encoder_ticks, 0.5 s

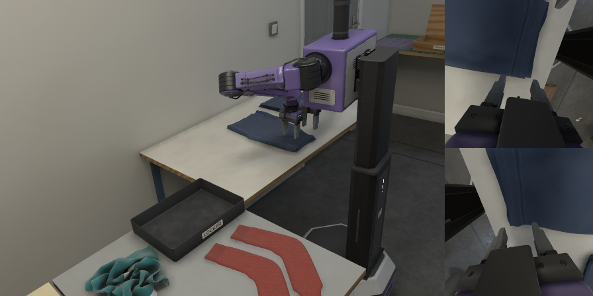R joints 65 45 71 140 -102 -96 48, 229 -99 77, 1 3 -100, 99 -14 0, 54. L joints 86 27 60 135 -96 -82 40, 250 50 91, 5 -4 -100, -99 13 -5, 54. Torso joints 840. Base. Camera -568 1488 900, 58 -67 -46, -78 -61 -10
2787,2562,2855,3643,891,956,2595,54,3027,2358,2731,3582,956,1110,2508,54,840,0,0,2048

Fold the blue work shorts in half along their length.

2729,2505,2805,3616,763,926,2674,54,2962,2304,2675,3541,841,1116,2571,54,839,0,0,2048
